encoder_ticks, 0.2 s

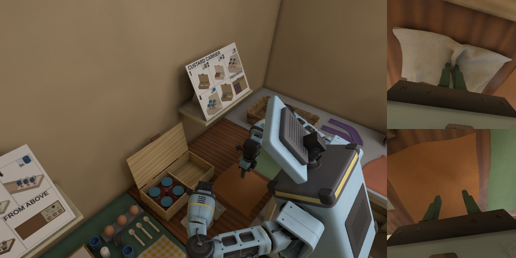R joints 130 22 -98 116 -85 83 -87, 407 -41 66, 0 0 -100, 0 -100 0, 51. L joints 126 62 -104 121 86 -80 60, 440 284 13, 1 0 -100, 1 -100 0, 9. Torso joints 337. Base. Camera 38 812 1141, 51 -57 -65, -74 -67 0
3527,2294,937,3363,1077,2988,1058,51,3482,2748,866,3427,3027,1138,2732,9,337,0,0,2048

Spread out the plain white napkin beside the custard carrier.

3528,2294,937,3364,1077,2988,1058,51,3483,2749,868,3431,3029,1136,2735,0,337,0,0,2048
